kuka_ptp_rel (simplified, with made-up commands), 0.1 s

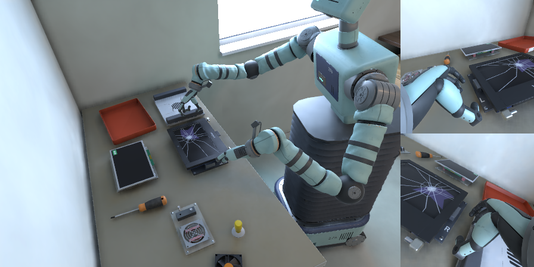R joints 60 30 -19 72 78 -81 39, 670 -132 46, -10 36 -93, 96 28 0, 33, tips 13 8 92, 13 71 93, 5 37 62. L joints 29 37 -9 119 54 -83 91, 561 192 63, 25 -57 -78, -94 -35 -5, 32, tips 13 -9 92, 13 -71 92, 5 -37 62. Torso joints 175. Base. Camera 677 924 797, -3 -77 -64, -99 11 -8

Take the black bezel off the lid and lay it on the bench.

R: GRIP(33.2)
L: PTP_REL {A1 3.14, A2 -0.40, A3 -2.42, A4 -1.99, A5 0.40, A6 -3.90, A7 0.83}
L: GRIP(32.7)
